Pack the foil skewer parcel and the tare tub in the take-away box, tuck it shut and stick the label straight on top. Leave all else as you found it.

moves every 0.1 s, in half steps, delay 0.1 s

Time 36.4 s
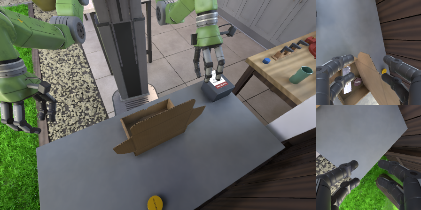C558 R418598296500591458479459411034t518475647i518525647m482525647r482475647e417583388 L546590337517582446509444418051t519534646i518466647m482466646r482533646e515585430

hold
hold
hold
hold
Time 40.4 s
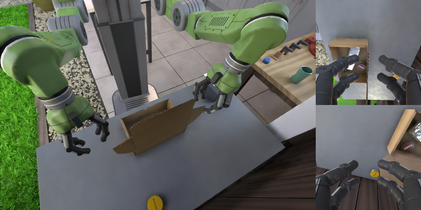C558 R457603285515595474572507569034t518475647i518525647m482525647r482475647e428574370 L545604319477597489545500411034t519525646i518475646m482475647r482525647e531569393

R527498497504436509500
R527498497506436506500
R527496497505436503500
R525498496506436501500
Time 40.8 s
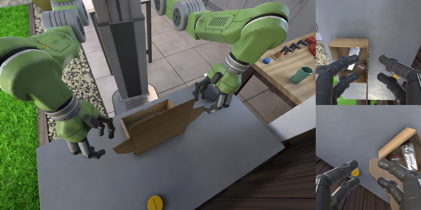C558 R464603284519598489525506597034t518475647i518525647m482525647r482475647e431566363 L545604319477597489545500411034t519525646i518475646m482475647r482525647e531569394

R525500496507436499500
R524500497506436497500e513478455
R523500499506440494500e515488456 Le502500496
R523500499504448493500e514488462 Le502496496
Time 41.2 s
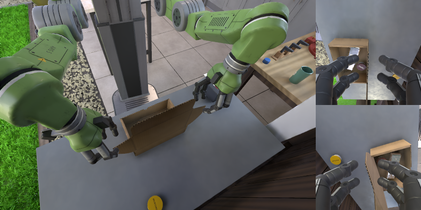C558 R470604283521598504477501597034t518475647i518525647m482525647r482475647e434559354 L545604319477597489545500411034t519525646i518475646m482475647r482525647e531569394

R518498501502460492500
R508500502502480496500
hold
R498498504
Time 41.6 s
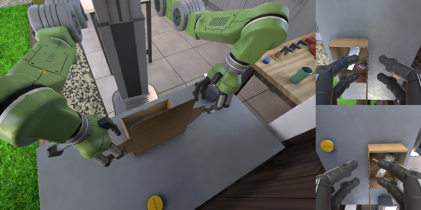C558 R473604283523597512454499589034t518475647i518525647m482525647r482475647e436555349 L545604319477597489545500411034t519525646i518475646m482475647r482525647e531569394

hold
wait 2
R496498503
hold
hold
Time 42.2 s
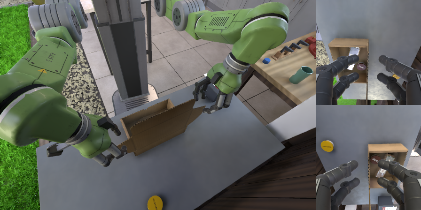C558 R473604283523597512455500589034t518475647i518525647m482525647r482475647e436556349 L545604319477597489545500411034t519525646i518475646m482475647r482525647e531569394

R503514506t500502500i500498500m500498500r500502500 L495514502t500499500i500501500m500502500r500499500
R507532508t500505500i500495500m500495500r500506500 L493530501t500495500i500505500m500505500r500495500
R510540508t500505500i500495500m500495500 L492538498m500505500
R510540508t500502499i500497499m500497499r500503499 L489538496t500495500i500504500m500504500r500495500
